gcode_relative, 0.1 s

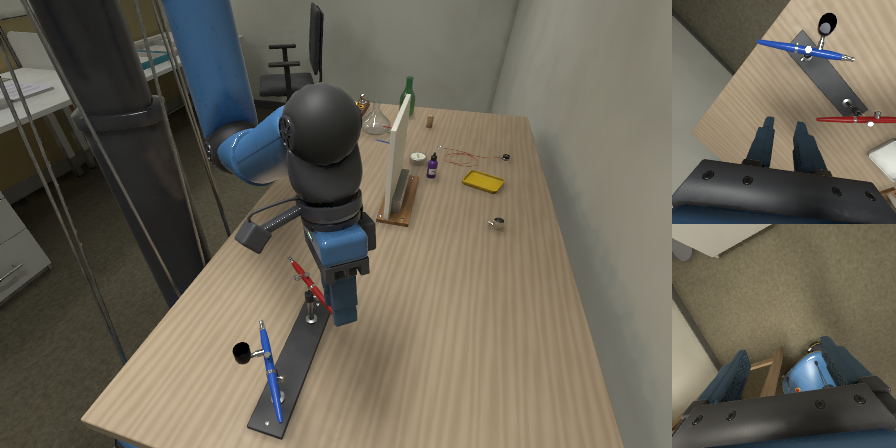R 552 -381 981, 12 0 -99, -67 -74 -8, 94. L 446 338 996, 17 3 -98, -98 -7 -18, 28. Base. Camera 724 269 1353, -76 18 -62, 24 97 -2

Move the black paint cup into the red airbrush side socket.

T2 G91 G1 X-2.5 Y-8.1 Z2.3 A1.2 B-0.3 C-7.7 S27.9
